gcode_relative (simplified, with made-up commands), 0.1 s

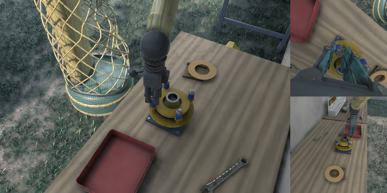R 556 -740 151, 0 0 -100, 9 100 0, 25. Camera 626 -1288 815, -12 63 -77, 98 18 0

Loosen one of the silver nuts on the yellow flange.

G91 G1 X0.4 Y-0.1 Z0.9 A-0.1 B0.1 C-11.3 S24.7
